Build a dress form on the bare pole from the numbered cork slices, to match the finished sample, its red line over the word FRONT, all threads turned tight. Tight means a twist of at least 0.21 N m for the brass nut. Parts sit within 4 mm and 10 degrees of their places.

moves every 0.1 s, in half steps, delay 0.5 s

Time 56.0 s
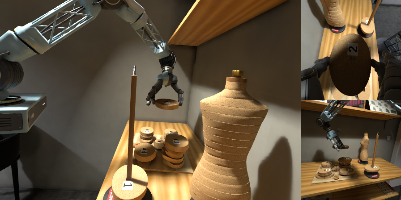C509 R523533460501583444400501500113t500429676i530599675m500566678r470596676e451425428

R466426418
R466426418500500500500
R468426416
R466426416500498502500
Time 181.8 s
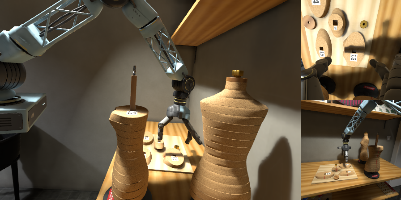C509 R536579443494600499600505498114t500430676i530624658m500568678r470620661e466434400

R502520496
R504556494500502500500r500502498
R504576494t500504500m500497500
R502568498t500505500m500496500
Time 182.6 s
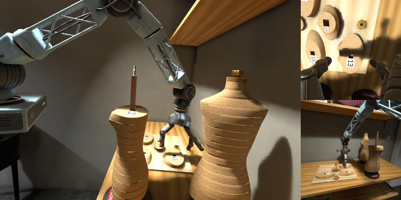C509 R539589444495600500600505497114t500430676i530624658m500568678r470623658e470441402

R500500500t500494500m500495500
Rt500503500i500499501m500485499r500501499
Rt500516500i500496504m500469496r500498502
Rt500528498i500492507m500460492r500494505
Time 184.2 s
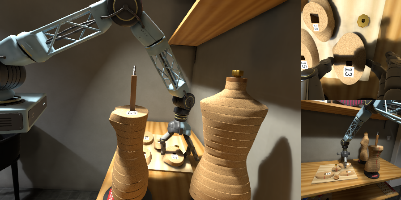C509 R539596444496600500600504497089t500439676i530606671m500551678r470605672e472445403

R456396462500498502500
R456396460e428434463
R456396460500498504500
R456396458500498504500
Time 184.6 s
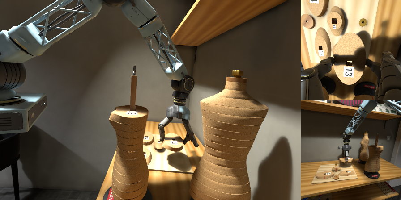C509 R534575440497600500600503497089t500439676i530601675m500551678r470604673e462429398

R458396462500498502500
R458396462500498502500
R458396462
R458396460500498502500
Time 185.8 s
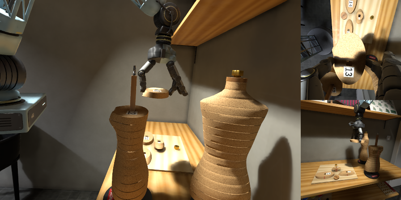C509 R508512416497600500600503502088t500439676i530603673m500551678r470606672e411392386

R465462396
R469478392500498502500
R476490405
R484498423
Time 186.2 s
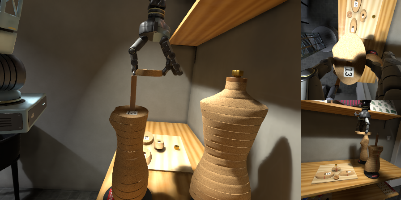C509 R499493406497600500600503503088t500439676i530603673m500551678r470606672e394387387

R490500455
hold
R500500498498500500500
hold
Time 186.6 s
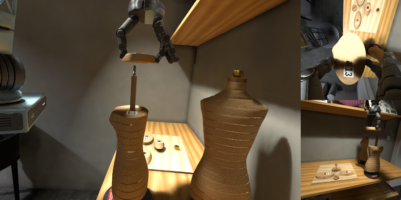C509 R491484386496600500600504505088t500439676i530603673m500551678r470606672e383385388

hold
R500526500
R502550502
R502560500
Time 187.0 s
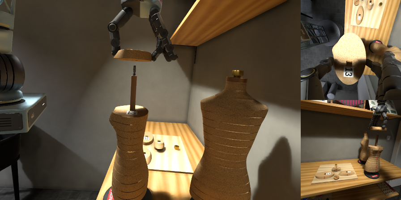C509 R489483376496600501600504505088t500439676i530603673m500551678r470606672e382384387

R502552500
R498552500
R500560500
R500570500
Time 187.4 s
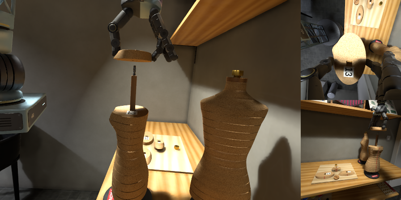C509 R489485376496600500600504505088t500439676i530603673m500551678r470606672e382384387

R498576502e531506479
R498568502
R498552500
R500528500
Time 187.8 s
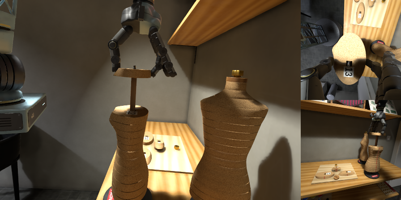C509 R489497376495600500600505505088t500439676i530603673m500551678r470606672e386385385

hold
hold
hold
hold
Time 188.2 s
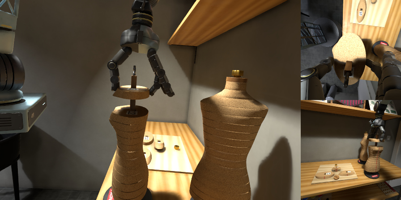C509 R489511376495600500600505505088t500439676i530603673m500551678r470606672e392386382

R500502502486498499500t500521499m500470495
R500504504472498499500t500519499m500474496
R500504508464498498500t500517500m500476497
R500504508464498498500t500516499m500478497
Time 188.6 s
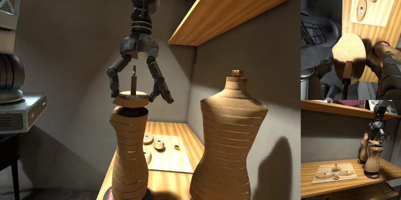C509 R489515376496600500600504505088t500439676i530603673m500551678r470606672e394387381

R500508506464498498500t500515500m500479498
R500512506464498498500t500514500m500481498
R500514506464496498500t500513500
R498518506466496498500
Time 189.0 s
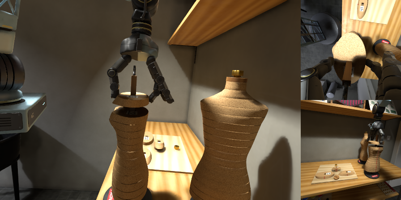C509 R489516376496600491600505505089t500439676i530603673m500552678r470606672e394387383

R498528506466498498500t500511500m500482498
R498534504466498498500t500508500i500504498m500487499
R498528502478498497500t500502500i500501499m500495500r500501500
R498522502t500498500i500499500m500501500
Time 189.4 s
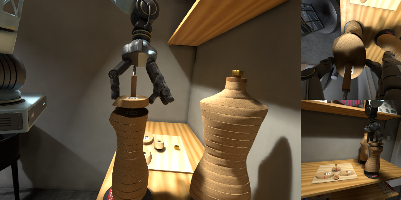C509 R489517377497594467600505505087t500440676i530603673m500551678r470606672e397387386

Rt500499500i500499501
Ri500496502m500499500r500500501
R500504498500500500500t500501500m500499500
Rt500499501i500501500m500503500r500502499
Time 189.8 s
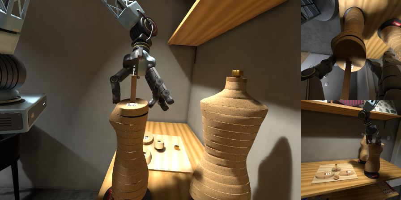C509 R489520377498584446600505505085t500443676i530603673m500551678r470606672e405390390

Rt500495501i500509495m500509500r500507495
Rt500491501i500516489m500514500r500508495
R498500500t500485500i500511492m500513500r500513490
Rt500493500i500513490r500510492
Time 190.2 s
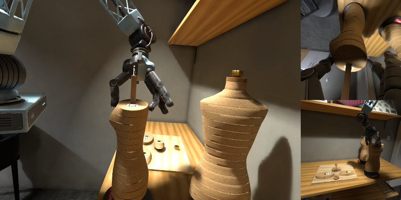C509 R489523378500582443600504506093t500438675i530603674m500554678r470607671e407390390

Rt500498500i500513490m500503500r500509493
R500496502t500503500i500511491r500506495
R499482514i500505496
R499466532t500504500i500505496m500499500r500502498
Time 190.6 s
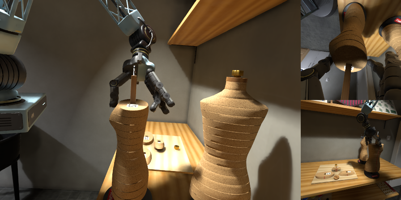C509 R489523377500582442600505506105t500433676i530609670m500562678r470611668e408391390

R497458562504500500500t500505500m500496500
R496464586506502500500t500504500
R497478604510502500500m500495500e502502510
R499498610514502501500t500502500m500495500
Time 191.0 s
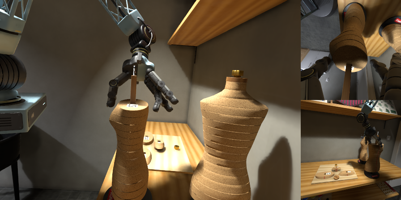C509 R489523378500582443600504506118t500427676i530620661m500569678r470622659e407390390

R505518606520502503500
R509534603524504503500t500503500
R515542601528504501500t500501500
R515546601530504501500t500502500i500501499m500495500r500502498
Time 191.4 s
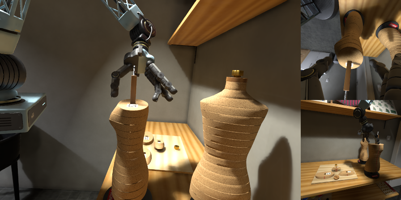C509 R489516389500583444600504506111t500432676i530623659m500567678r470622659e404389393

R513548599530504501500t500500499i500502498m500499500r500503497
R513550599530504501500t500501500m500499500
R515550599530504499500t500502500i500503497m500502500r500505496e548522498
R515550599528504499500e550526498
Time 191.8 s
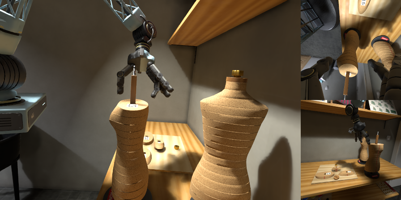C509 R489518411498589455600504505105t500433676i530623659m500562678r470622660e409391395

R516554597526504499500r500503497e554530502
R514558595524504499500i500504496
R512562593520504499500
R514566593518502499500
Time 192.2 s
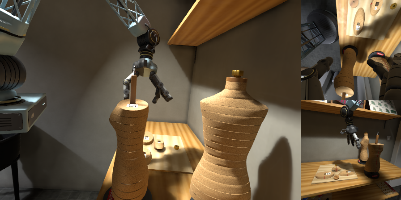C509 R492528431496596472600505503102t500434676i530622659m500560678r470621660e418395396

R514572591514502499500
R512576587510502498500
R510580585508502498500
R512584583506502498500e560560553
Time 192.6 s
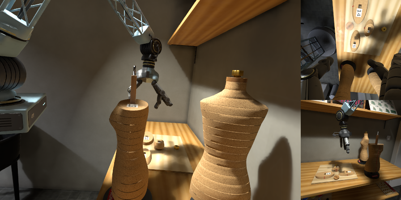C509 R495538451496599489600504501102t500436676i530622659m500561678r470625657e429401398

R512584581504502498500e557562559
R512584579502502498500e551566564
R510584581e545566568
R509584576500502498500e539568568
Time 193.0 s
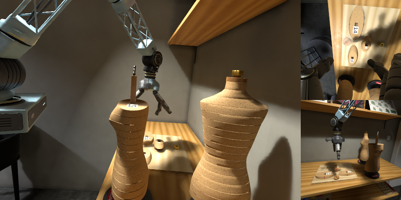C509 R497552470496600497600504500102t500436676i530622659m500561678r470625657e441410405

R507574560e529560557
R506562542e520548543
R505536520502502496500e511526523
R502514506e504508508
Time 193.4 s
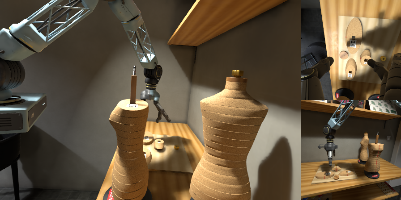C509 R500568487495600500600505499102t500436676i530622659m500561678r470625656e453423417

R500502498e500498500
Re500498500
hold
R502520498
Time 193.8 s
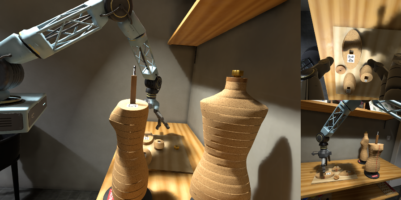C509 R501583499495600499600505498102t500436676i530622659m500561678r470625656e460436429

R504554496
R504576496t500503500i500503498m500497500
R500570498t500505500m500496500
R500544498t500508500m500492500
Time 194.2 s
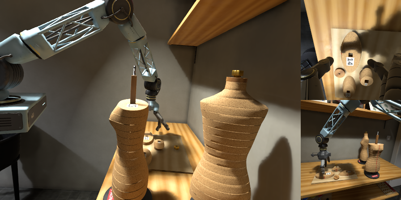C509 R502585500497600500600503497102t500436676i530622659m500561678r470625656e460436430

R500524498t500510500m500491500
Rt500509500m500489500
R500502500t500507500m500495500
Rt500493500m500495500
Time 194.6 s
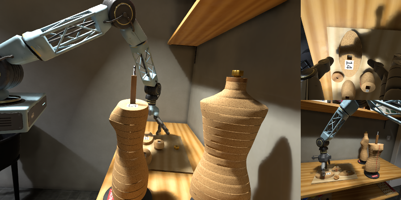C509 R502594500496600500600504497101t500436676i530623659m500561678r470625656e463442433

Rt500501500i500498502m500489499r500497503
Rt500509499i500493506m500478497r500493506
Rt500519498i500493506m500471494r500493506
Rt500519498i500492506r500492506
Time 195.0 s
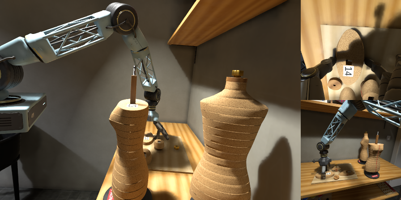C509 R502600500497600500600503497083t500445676i530624657m500551678r470625656e465446435

R500500500t500523497i500492506m500470493r500492506
Rt500522498i500492506m500471494r500492506
Rt500520498i500492505m500473494r500492505
Rt500518498i500492505m500474495r500492505
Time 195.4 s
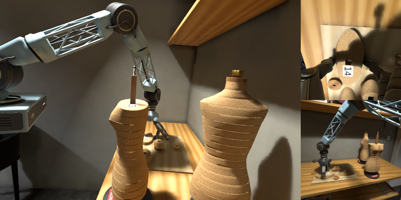C509 R502600500497600500600503497078t500443676i530622659m500545678r470623659e465446435

Ri500492505m500475495r500492505
R500498500t500517499i500492505m500476496r500492505
R500496500i500492504m500477496r500492504
R500492500r500495502
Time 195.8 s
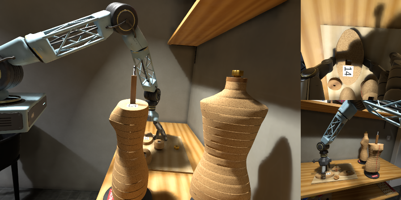C509 R502600500497600500600503497076t500445676i530613666m500545678r470613666e465446435

R500492500i500496502r500497501
R500494500i500496501r500496501
hold
hold
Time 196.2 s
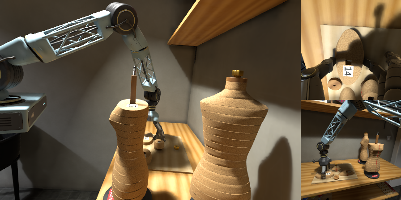C509 R502600500497600500600503497077t500445676i530603673m500545678r470603673e464445435

R500474500t500519498i500501500m500472494
R500448498t500525497m500465491r500501500
R500414494t500528496m500460489e477450467
R499396488t500530495m500458487e472440457
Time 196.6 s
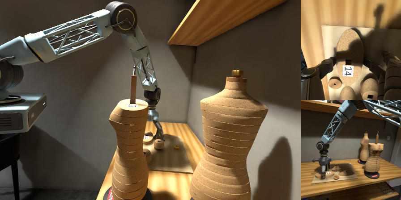C509 R502599500497600500600503497077t500445676i530595676m500546678r470596676e464445434

R499386476i500499500m500457487
R498386464500500502500r500499500
R494392448
R495398438
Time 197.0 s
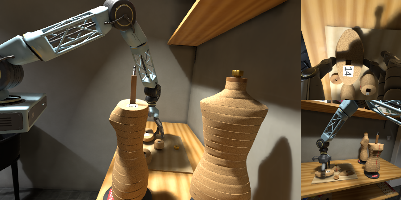C509 R502592500497600500600503497077t500445676i530595676m500545678r470595676e463441433

R493406426500498502500
R492412420e451440428
R494416414498498502500e449444428
R492416412498498502500
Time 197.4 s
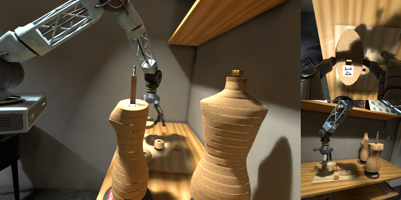C509 R502570494497600501600503497076t500446676i530594676m500545678r470595676e455428424

R492416414
R492416414500498502500
R492416412
R492416412500498502500
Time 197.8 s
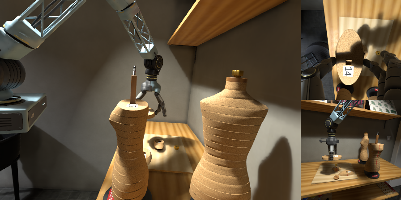C509 R500551479497600501600503498076t500446676i530594676m500545678r470594676e445414410

R492416412
R492416414498498502500
R492416414498498502500
R492416412
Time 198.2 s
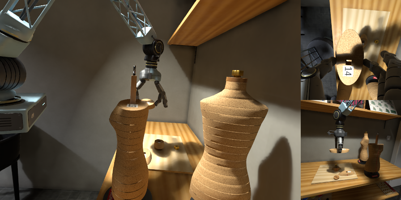C509 R498535462497600501600503500076t500446676i530594676m500545678r470594676e432403398

R494416412500498502500
R494418412
R492418410498498502500
R492422408498498502500
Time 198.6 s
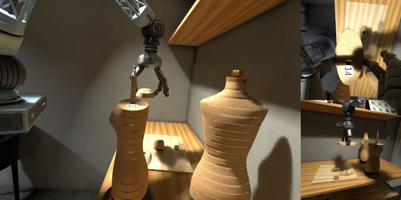C509 R496518444497600500600503501076t500446676i530594676m500545678r470594676e415394390

R491428401
R491440395500498502500
R491452389
R489466385
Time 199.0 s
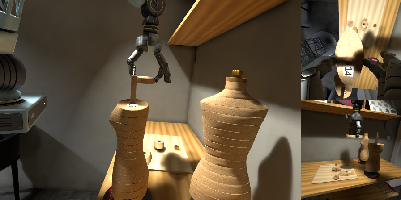C509 R495501426497600501600503502076t500446676i530594676m500545678r470594676e400388388

R489478383
R489490387498498500500
R491496399
R492500422
